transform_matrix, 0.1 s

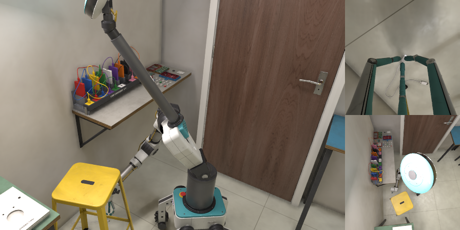R 573 -219 71, 0 0 -100, 10 100 0, 12, tips 0 -12 199, 11 6 199, -11 6 199. Base. Camera 324 1204 1737, -10 -85 -52, -100 9 4
matrix: -0.995 0.096 -0.003 0.573 0.096 0.995 -0.001 -0.219 0.003 -0.002 -1.000 0.071; gripper: 0.012; thumb: 0.000 -0.012 0.199; index: 0.011 0.006 0.199; middle: -0.011 0.006 0.199
base: 0.000 0.000 0.000

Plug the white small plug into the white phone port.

matrix: -0.997 0.079 0.002 0.603 0.079 0.997 -0.002 -0.208 -0.002 -0.002 -1.000 0.052; thumb: 0.000 -0.013 0.200; index: 0.011 0.007 0.200; middle: -0.011 0.006 0.200
